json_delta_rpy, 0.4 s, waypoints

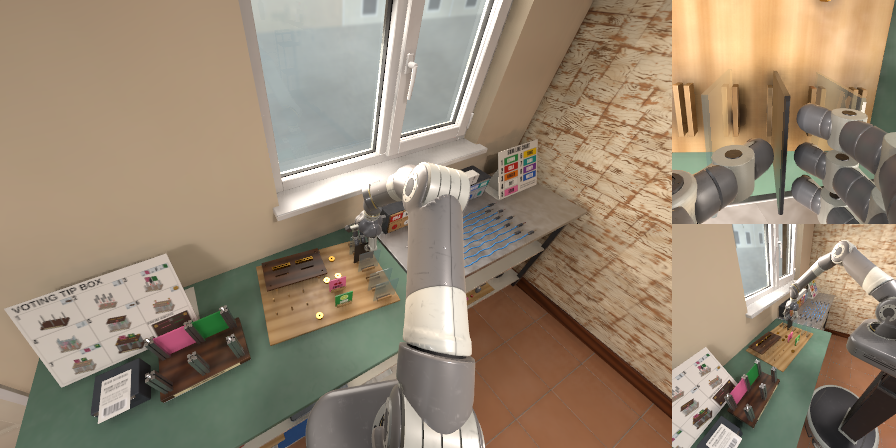R 730 -92 128, 11 2 -99, 98 19 11, 14, tips 0 -20 175, 30 18 178, 0 18 178, -30 18 178. Base. Camera 21 144 962, 71 -11 -70, -15 -99 0

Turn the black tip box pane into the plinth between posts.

{"arm": {"position": {"x": -0.2, "y": -0.3, "z": 0.5}, "grip": 0.04, "thumb": {"thumb_x": 0.0, "thumb_y": 4.0, "thumb_z": 0.0}, "index": {"index_x": 0.0, "index_y": -4.0, "index_z": 0.0}, "middle": {"middle_x": 0.0, "middle_y": -4.0, "middle_z": 0.0}, "ring": {"ring_x": 0.0, "ring_y": -4.0, "ring_z": 0.0}}}
